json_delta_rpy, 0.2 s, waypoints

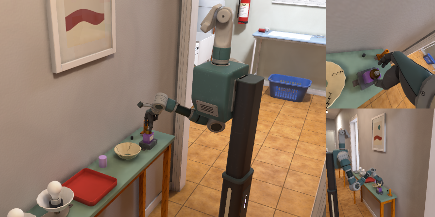R 499 -75 921, 5 6 -100, 82 -58 1, 47, tips 14 15 124, 24 77 126, 6 77 126, -10 41 59, -22 41 53. Base. Camera -619 1263 1787, 56 -73 -40, -78 -62 4

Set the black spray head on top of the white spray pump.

{"arm": {"position": {"x": 7.2, "y": -0.1, "z": 18.3}, "rotation": {"roll": 6.6, "pitch": -5.0, "yaw": -1.8}, "grip": 0.62, "thumb": {"thumb_x": 0.4, "thumb_y": -6.3, "thumb_z": -0.1}, "index": {"index_x": 0.0, "index_y": 7.2, "index_z": -0.1}, "middle": {"middle_x": 1.0, "middle_y": 7.0, "middle_z": -0.1}, "ring": {"ring_x": -0.1, "ring_y": -0.1, "ring_z": 4.3}, "little": {"little_x": 0.5, "little_y": -1.0, "little_z": 3.2}}}
